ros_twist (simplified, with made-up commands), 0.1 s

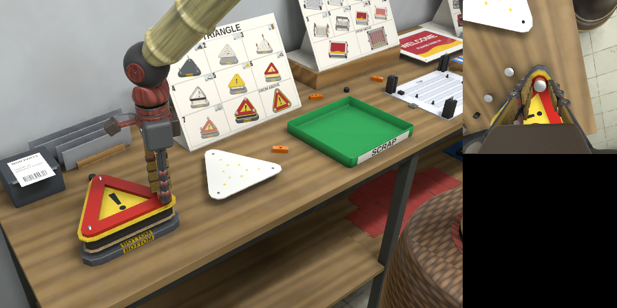R 584 332 99, -1 -1 -100, -95 30 1, 33. Base. Camera -140 688 709, 67 -50 -55, -60 -80 -1

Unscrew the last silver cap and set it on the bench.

twist: {linear: {x: 0.006, y: -0.007, z: -0.006}, angular: {x: 0.00, y: -0.07, z: -1.71}}
gripper: {position: 0.017}
cmd_vel: {linear: {x: 0.000, y: 0.000}, angular: {z: 0.00}}
